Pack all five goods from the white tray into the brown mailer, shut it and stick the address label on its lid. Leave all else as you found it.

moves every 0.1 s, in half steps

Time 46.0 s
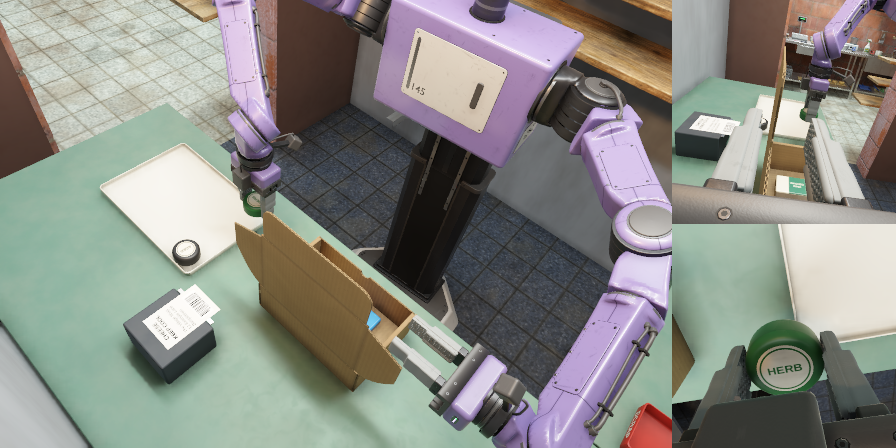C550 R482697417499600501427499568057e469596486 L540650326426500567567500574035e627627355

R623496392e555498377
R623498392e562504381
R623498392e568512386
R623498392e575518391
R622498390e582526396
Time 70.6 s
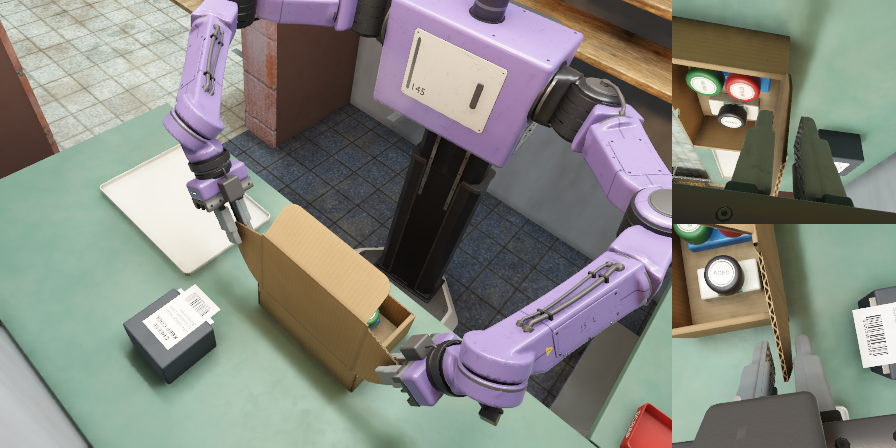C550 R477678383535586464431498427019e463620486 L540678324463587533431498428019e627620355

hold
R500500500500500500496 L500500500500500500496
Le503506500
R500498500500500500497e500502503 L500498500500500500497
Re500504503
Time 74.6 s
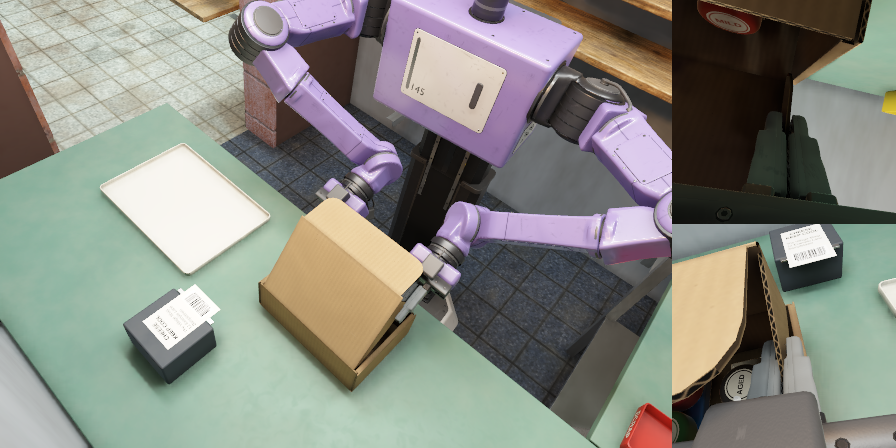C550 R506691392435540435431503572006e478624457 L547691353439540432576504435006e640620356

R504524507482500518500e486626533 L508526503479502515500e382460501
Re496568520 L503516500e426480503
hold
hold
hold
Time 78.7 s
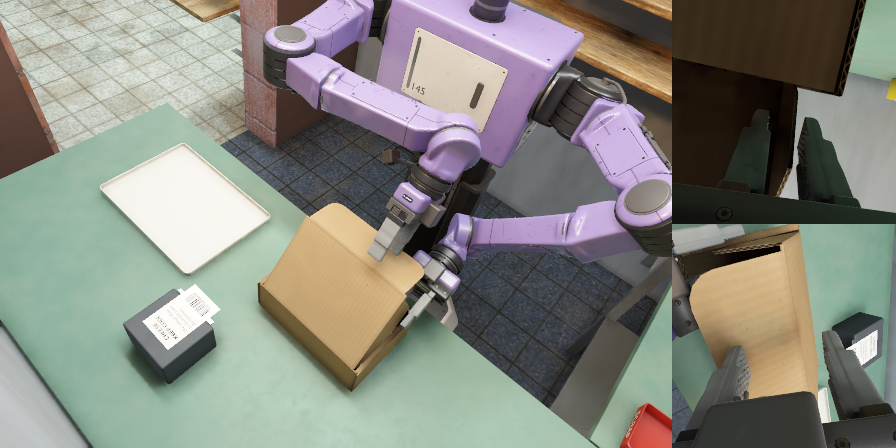C550 R539668371463584461442446439060e493623444 L548694353436529429575504434025e625615356

L529506531
L542510546
L549514548502498499500e513526497
L554510501508484488500e521490500
L560506441519466473496
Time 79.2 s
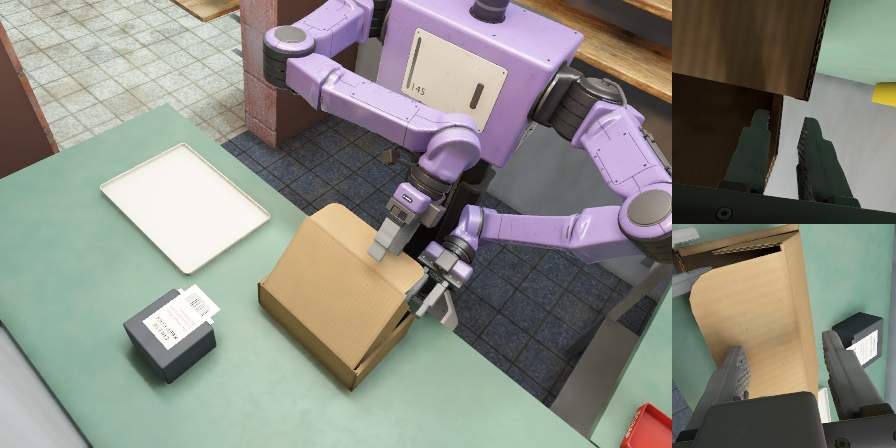C550 R539668371462584461442446439060e493623444 L557696359440533427578502437025e628618355

L565496392529452460500
L568494373535444454496
L562486376538446455500
L547478383539450456496
L502452401539474466500
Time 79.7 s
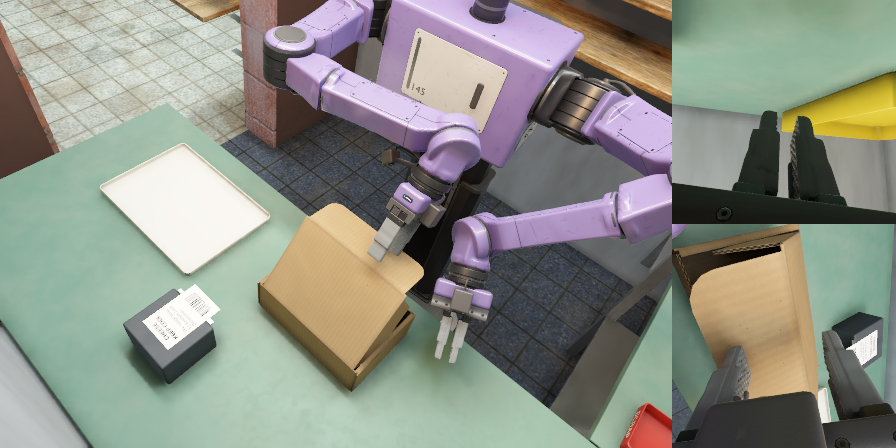C550 R539668371462584461442446439060e493623444 L570694334483564425594486467014e637602360

L449426422543502479497
L407422450549526492500e518462518
L393438476552538500497
L397484506561544503500
L410528530564546503497
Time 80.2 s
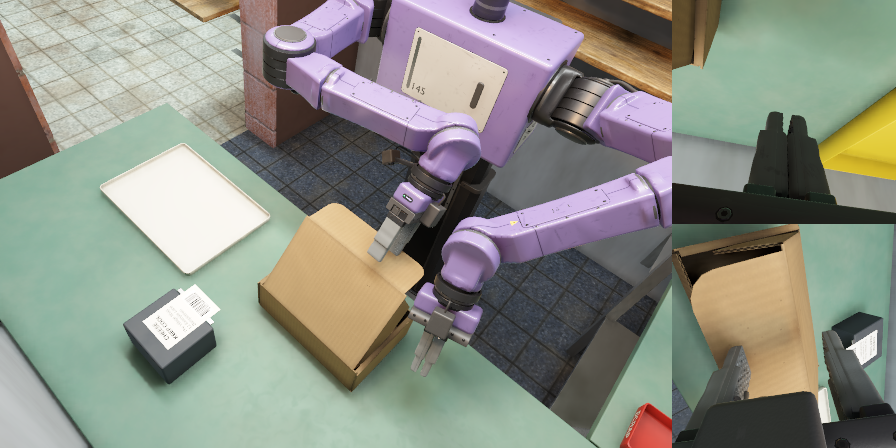C550 R539668371462584461442446439060e493623444 L552684327477588458585497447000e638594363

L421564549568546502500e467570468
L429578558568544502500e456590464
L444578551557536502500
L460570539541524502500
L478560524523514502500
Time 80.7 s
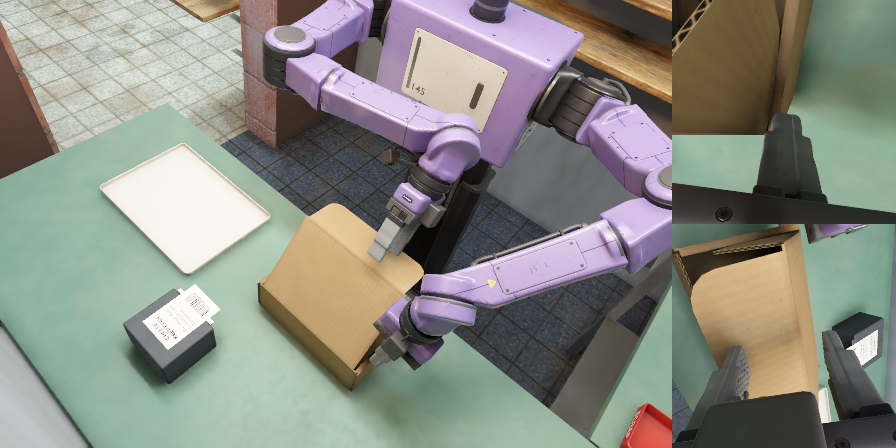C550 R539668371463584461442446439060e493623444 L539698336471596502569523431000e629609357

L489552515
L497538508503502500500
hold
hold
hold
hold
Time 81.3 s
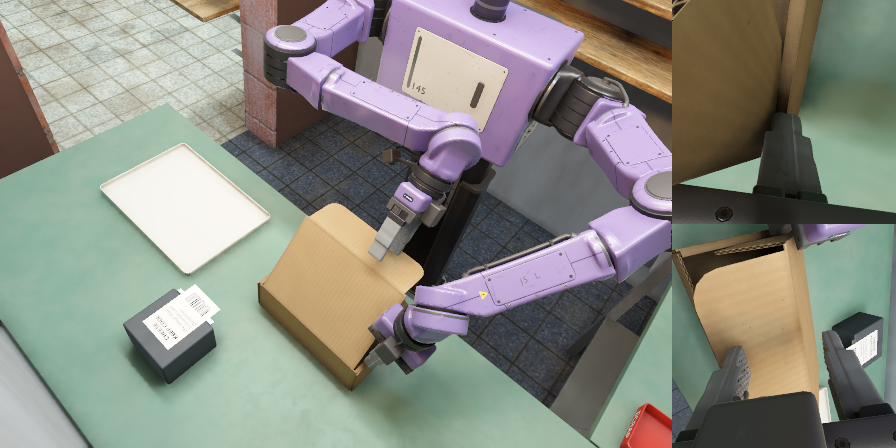C550 R539668372462584461442446439060e493623444 L538702338470595505567525430000e627613356

hold
hold
R496502495
hold
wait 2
R504538505e499526498
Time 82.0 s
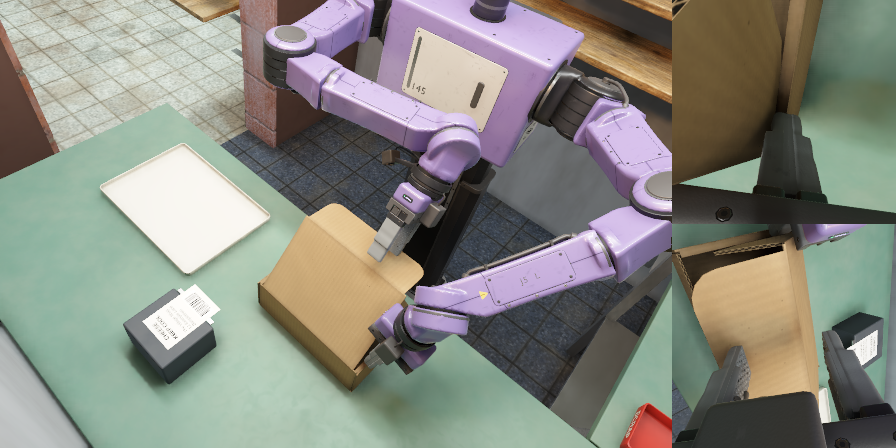C550 R539668371463584461442446439060e493623444 L538702338470595505567525430000e627613356

R509574508e502542499 Le497504500
R508592506e500550500
R497580497e503546500
R488560486
R480548480
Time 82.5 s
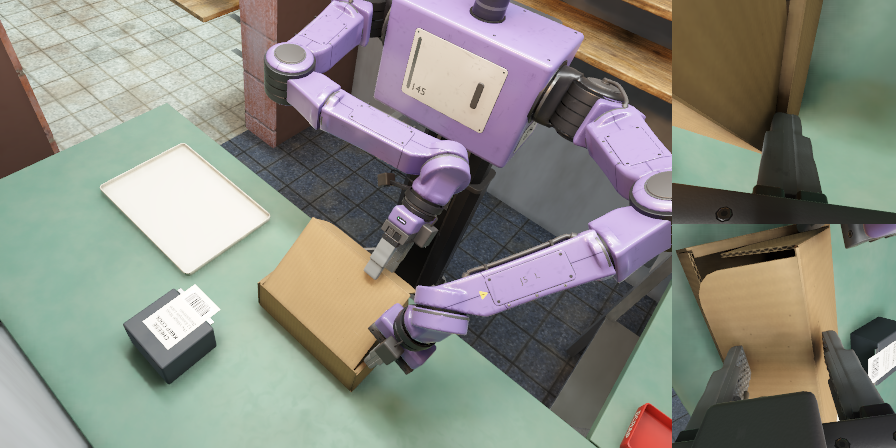C550 R540683372463584461442446439060e493632444 L538702338470595505567525430000e627613356

R478536477
R475530477
R485534486
R496544498e503528503
R504552505
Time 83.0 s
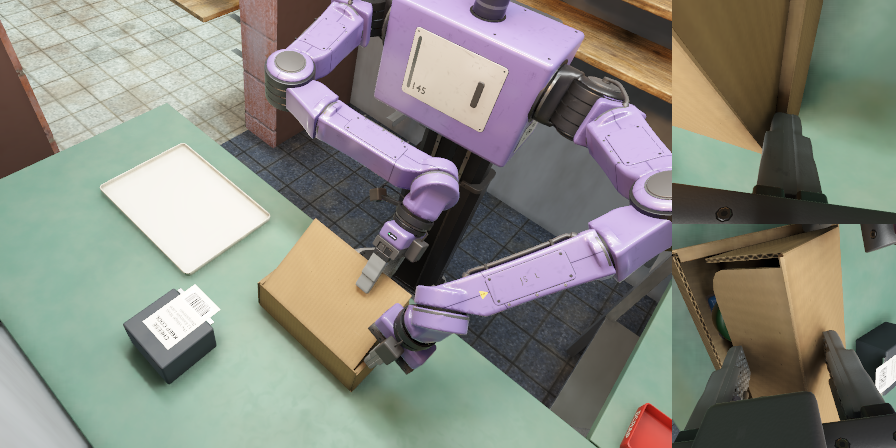C550 R537690369462584461442446439061e493635444 L538702338470595505567525430000e627612356

R507554508
R513544515
R522534523
R521536521e506520500
R516544515
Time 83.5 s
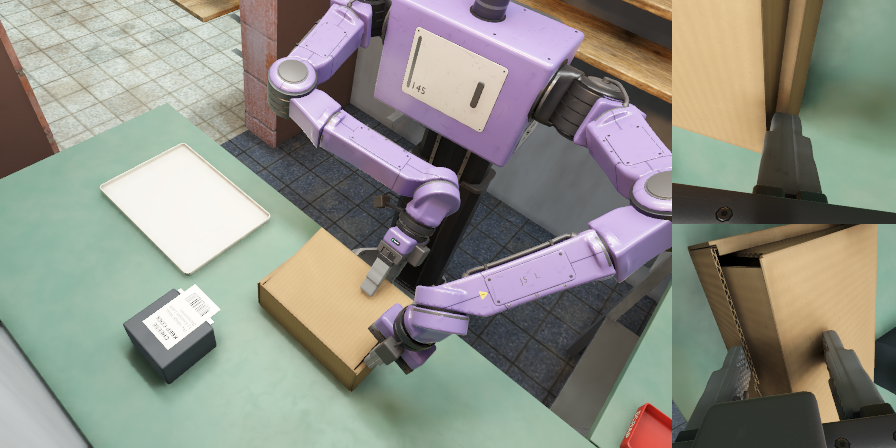C550 R541699373462584460442445439061e495639444 L538702338470595505567525430000e627612356

R507552508
R501548502
R499540498
R499532498
R499522498
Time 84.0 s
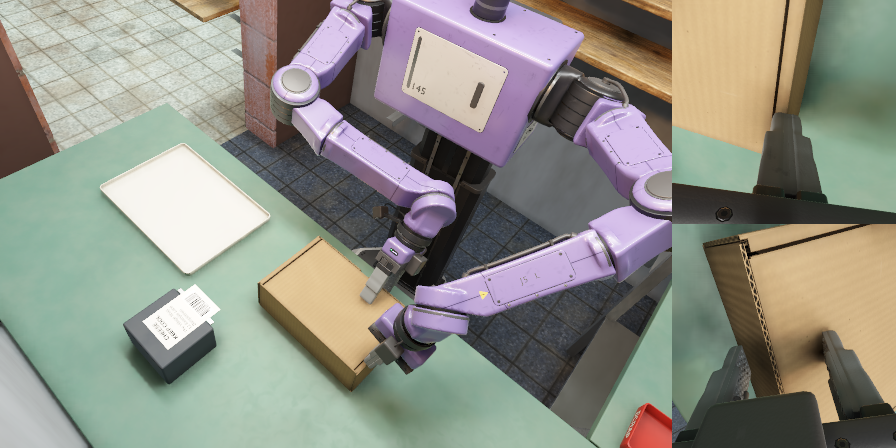C550 R542707374462584460442445439061e496643444 L538702338470595505567525430000e627613356

hold
hold
R508482509e494496502 L510492499
R516456518e496486498 L520468499500500497500
R519432526e489470499 L543446495499500493500
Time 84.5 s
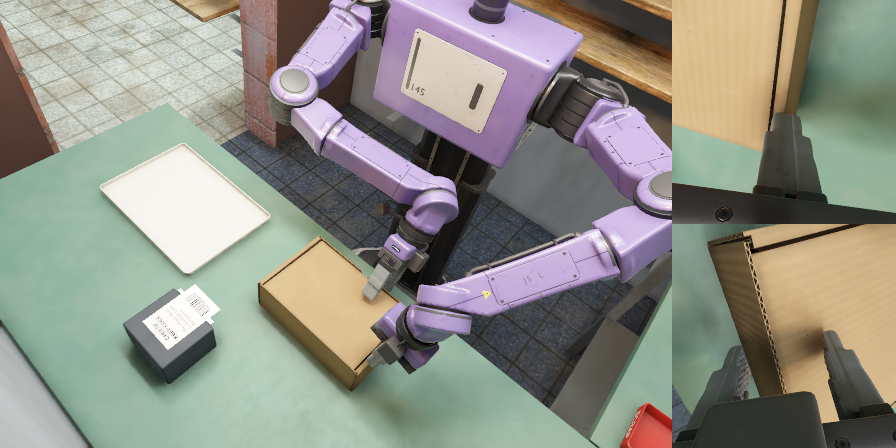C550 R543704375463584461442446439060e496643444 L540700337471595505567525430000e628612357

R509424529498500501496e483460502 L564434492498500489500
R462432527492500507500e457462521 L597440490497500481500
R406448520486500515496e428468546 L617448486496500477540e577472516
R359462513482500518500e410476570 L632454485497500471540e584476521
R338472510479500521496e406482584 L636456483495500470540e583482523
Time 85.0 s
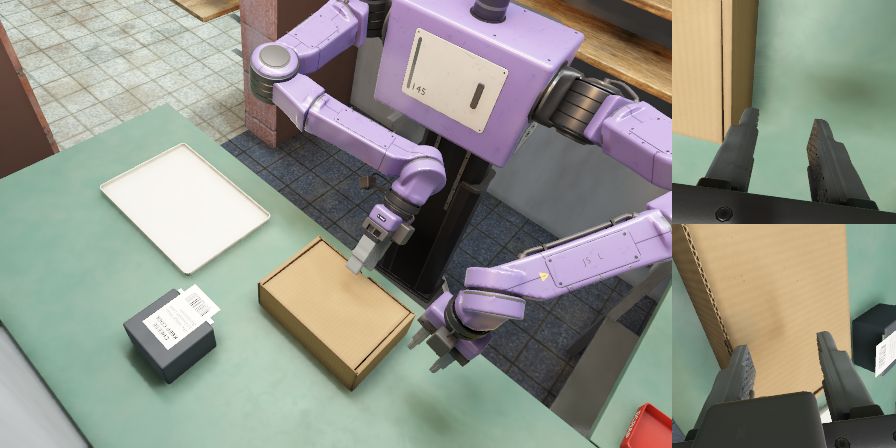C550 R529692380457577454447437444048e486636450 L561688335484599503570514430052e642605359

R335474510479500521500e411484592 L639454484495500467540e582484528
R335474510479500521496e420482597 L634456485495500470540
R336476509477500522500e430482600 L597468490496500477514
R336484506477500522500e441486598 L553484494
R339506496479500521500e455500589 L517496498
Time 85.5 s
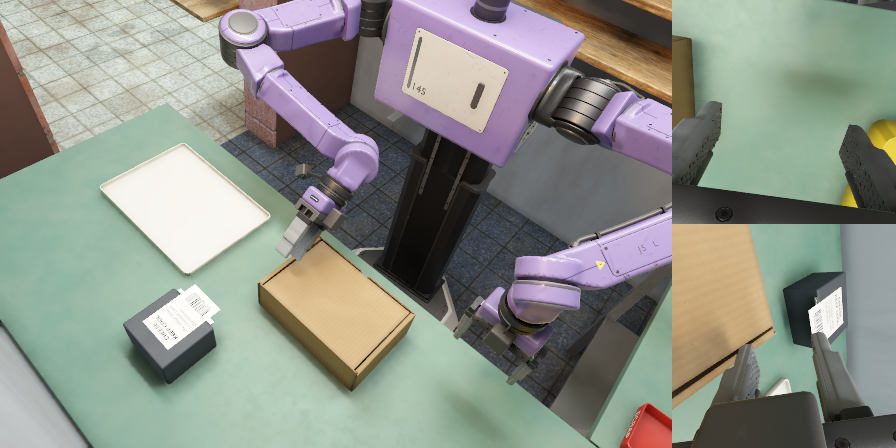C550 R494687381446561442458421456044e469632470 L582681333499600500571501430094e656603364

R345534485482500518500e471512567
R363568472486500515500e487526537
R388586464489500512500
R428570472494500508500
R466542482
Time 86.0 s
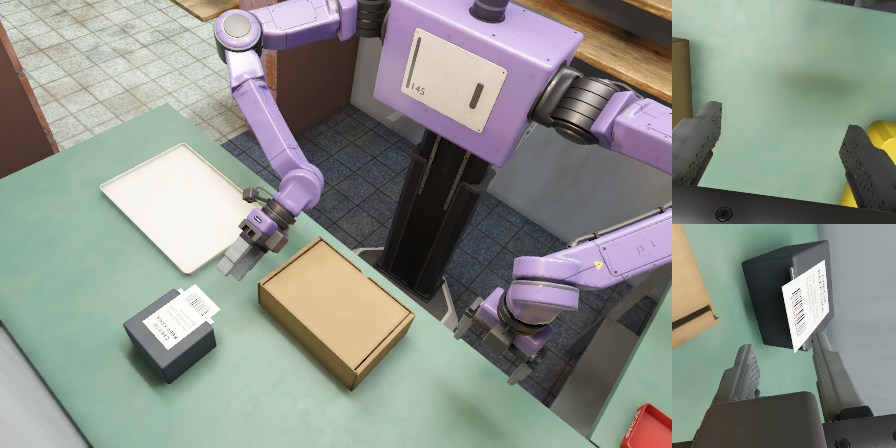C550 R469700376441551437465414463044e466637478 L582681333500600500571500430094e656603364

R492514494
hold
hold
hold
hold
hold
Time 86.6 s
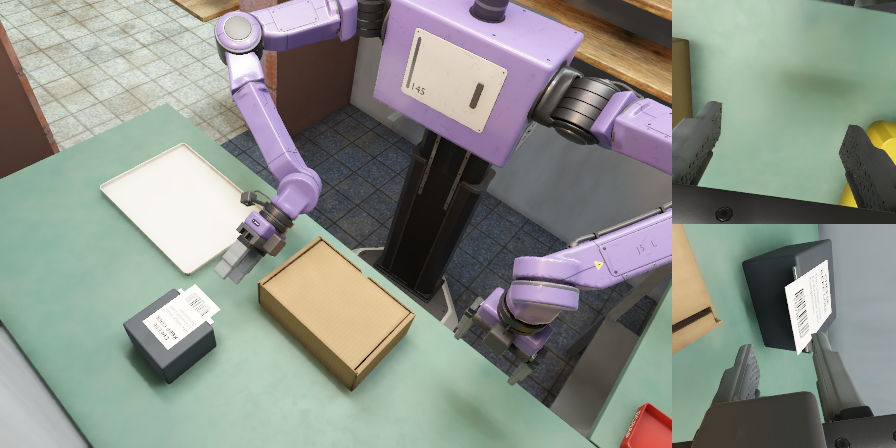C550 R469700376441550437466414463044e466637478 L582681333500600500571500430094e656603364

R503500500
hold
hold
hold
hold
R483504483
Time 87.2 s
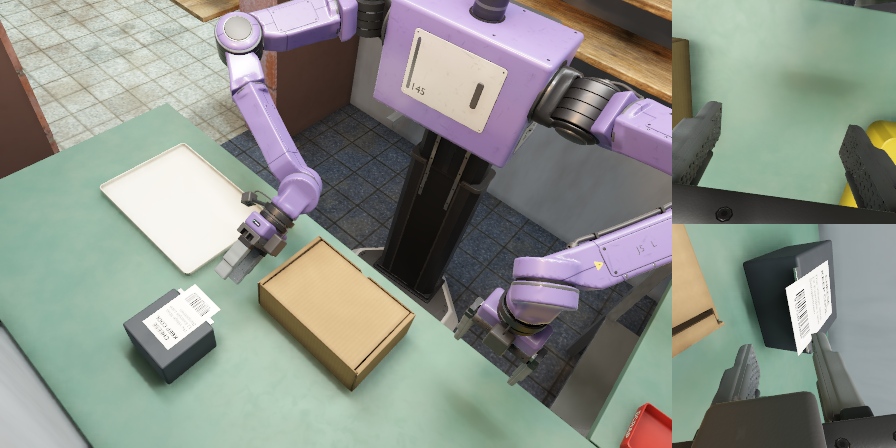C550 R469700376441551437466414463044e466637477 L582681333500600500571500430094e656603364

R467508465
R457508456
R461506457
R465504462
R470500468e508504485
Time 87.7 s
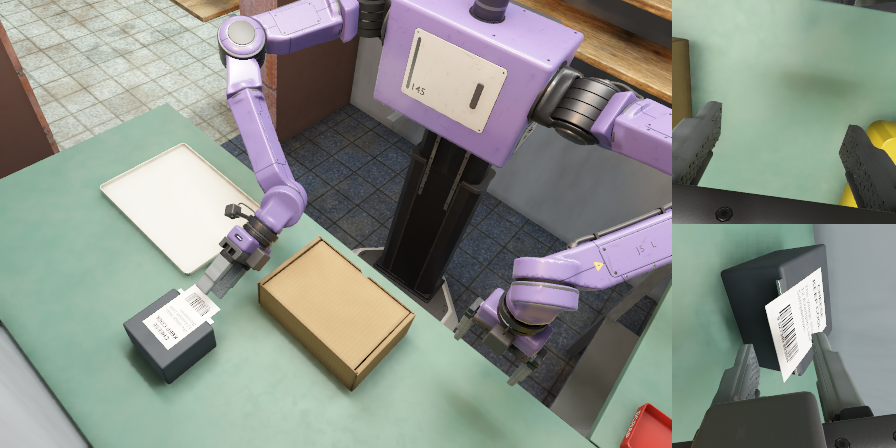C550 R461702367441551437466414463044e468637473 L582681333500600500571500430094e656603364

R479500479
hold
R497500497
R500500500498498501495
hold
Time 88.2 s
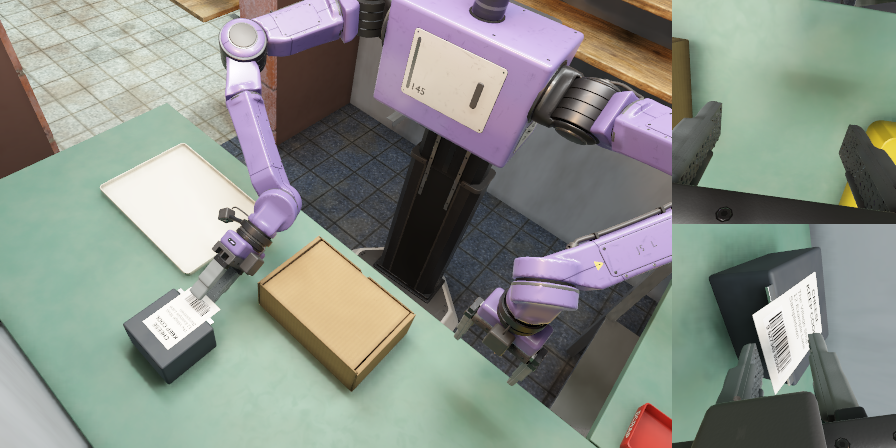C550 R460702365441550437466413463039e469637472 L582681333500600500571500430094e656603364

R500500500500500500495
hold
R500498500500500500495
hold
R500500500500500500495
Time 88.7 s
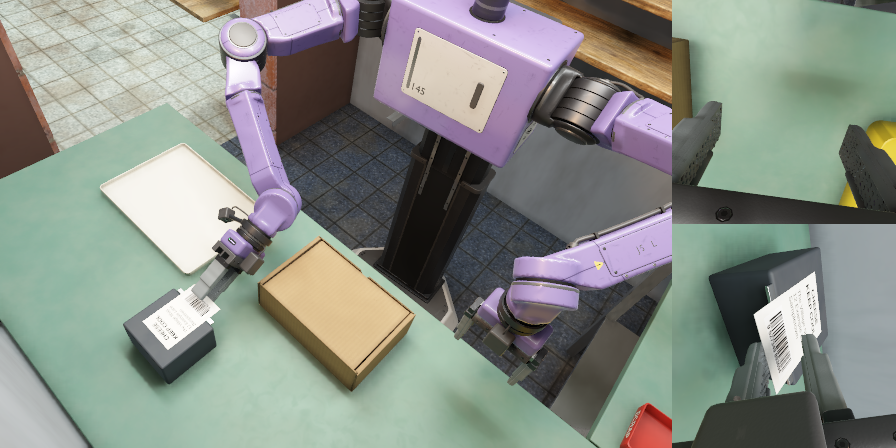C550 R460702365441550437466414463024e469637472 L582681333500600500571500430094e656603364

hold
R499502498500500500495
hold
R500500500500500500495
hold
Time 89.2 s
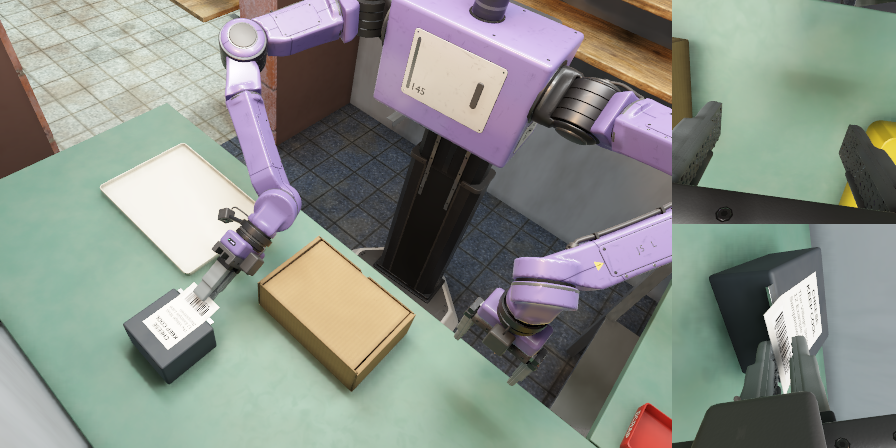C550 R459702365441550437466414463014e469637472 L582681333500600500571500430094e656603364

R500498500500500500496
hold
R500500500500500500497
hold
R501500502500500500497
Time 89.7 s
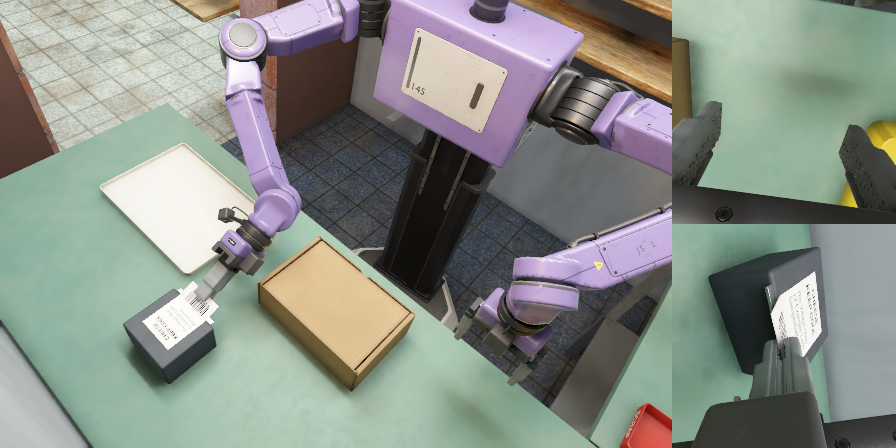C550 R459701365441550437466413463001e469637472 L582681333500600500571500430094e656603364

hold
R504504505
R513496512
R524484525
R533472535
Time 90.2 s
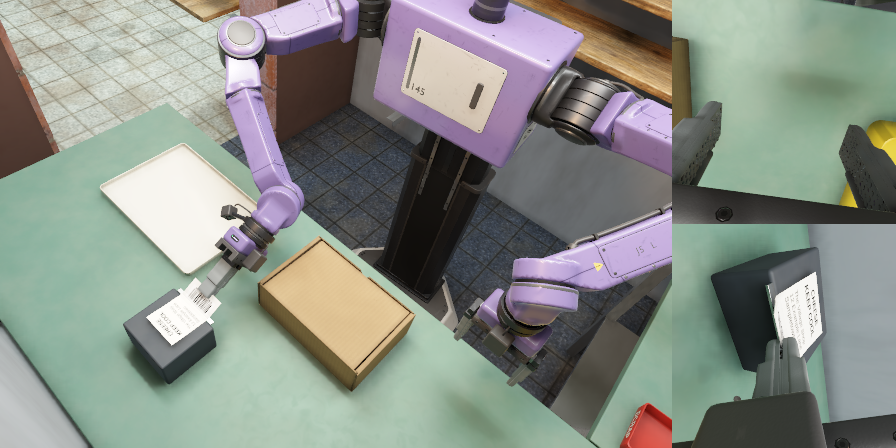C550 R461700367441550437466413463000e468637473 L582681333500600500571500430094e656603364

R533458535
R531444534
R532428531e483472533
R534420531
R544418530
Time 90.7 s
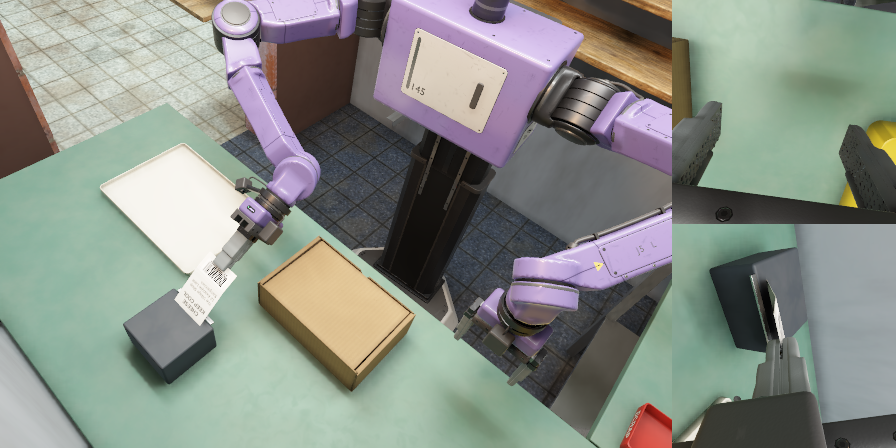C550 R469687374441550437466414463000e465632479 L582681333500600500571500430094e656603364

R566428525
R588442514
R612466501e519502452
R627486491e532518430
R633502486
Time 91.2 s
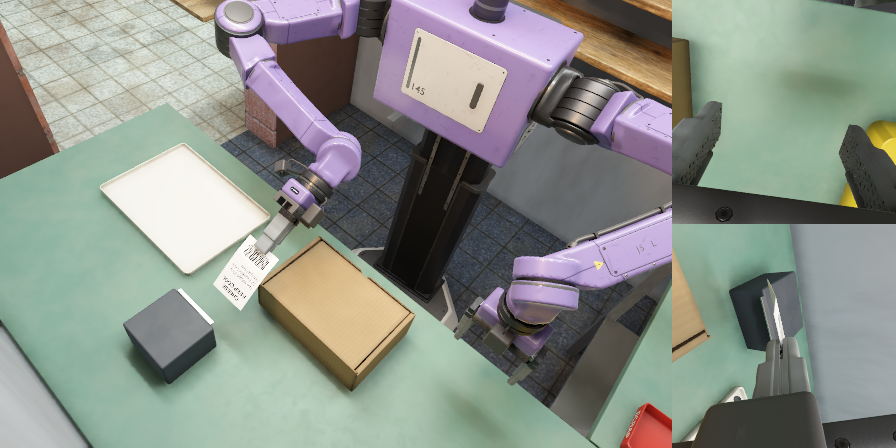C550 R489678376441550437466414463000e467629474 L582681333500600500571500430094e656603364

R634506485
R634508485
R634506485e568528413
R636508486e576534416
R627508488e579540427
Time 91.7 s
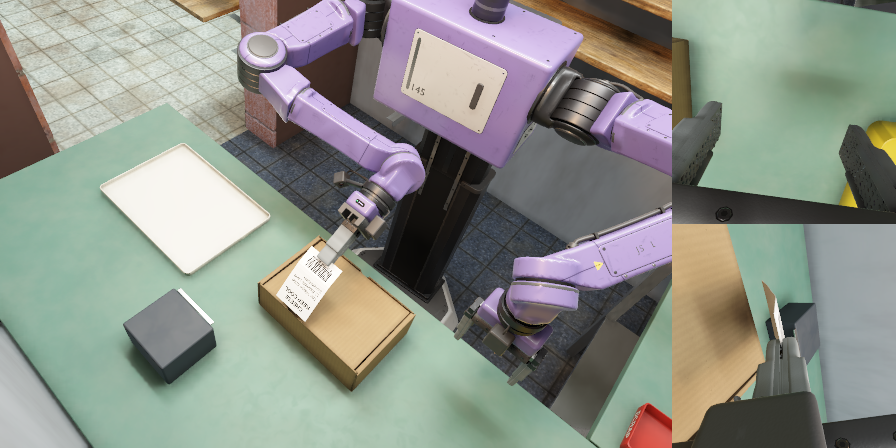C550 R517680373441550437466414463000e480635455 L582681333500600500571500430094e656603364

R590506491e559526449
R549502495
hold
hold
hold
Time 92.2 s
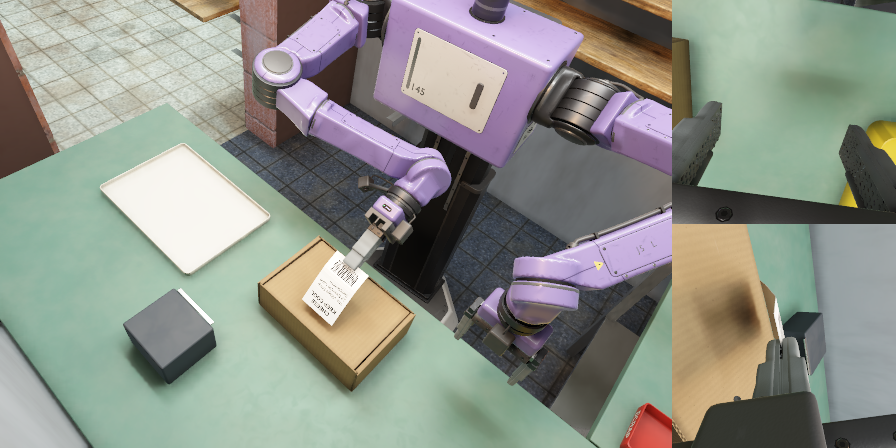C550 R526680372441550437466414463000e487638449 L582681333500600500571500430094e656603364

hold
hold
R501516502
R503532503
R504544505
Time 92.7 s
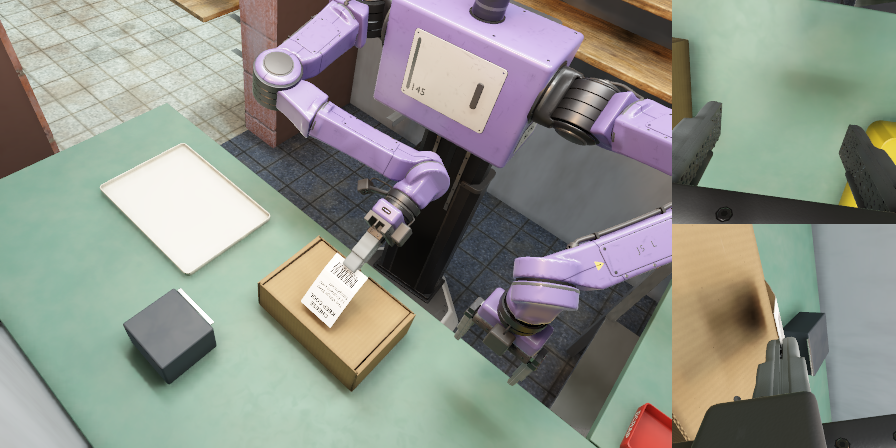C550 R526682372441550437466413463000e488638449 L582681333500600500571500430094e656603364

R507546508
R509546511e508526501
R512546514
R512546514
R512544514
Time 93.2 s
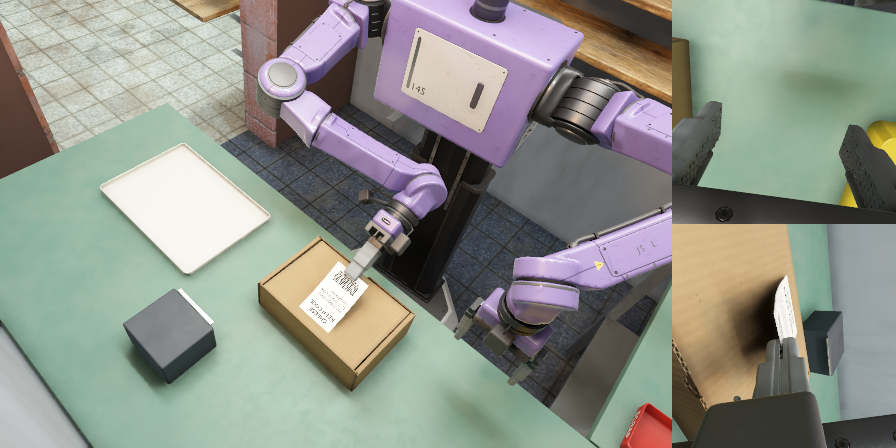C550 R528692374441550437466414463000e489643449 L582681333500600500571500430094e656603364

R512544511
R511544509
R507532508
hold
R503504503
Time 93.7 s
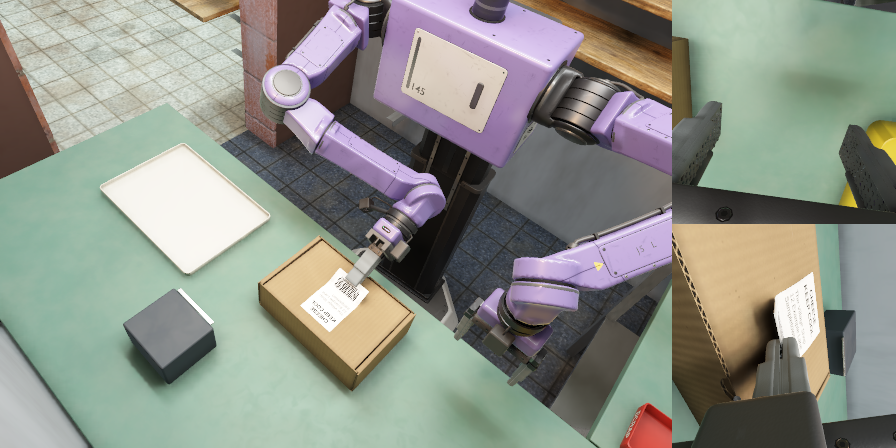C550 R529699376441550437466413463000e491646448 L582681333500600500571500430094e656603364

hold
hold
R501500502502500499515
hold
hold
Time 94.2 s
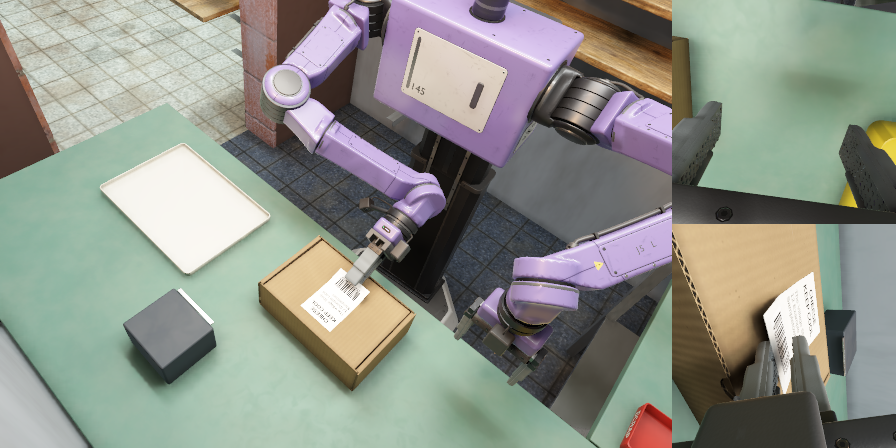C550 R530699376441550437466413463015e491646448 L582681333500600500571500430094e656603364

hold
R504500505
R510496512e503514503
R522494523
R535492538
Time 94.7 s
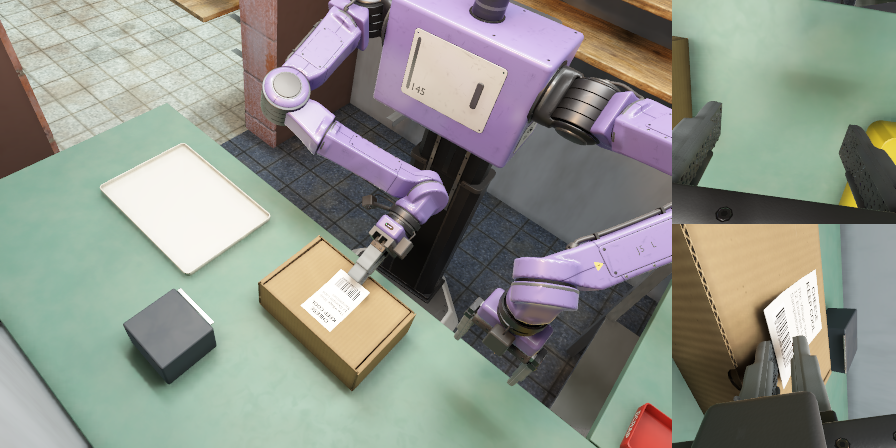C550 R532699378441551437466414463016e492647448 L582681333500600500571500430094e656603364

R535486538506500492500
R525482526523502478500 L500500500
R508478509538502465495e475484514
R497480497547502457500e467480517
R488488489548500454497e470488520
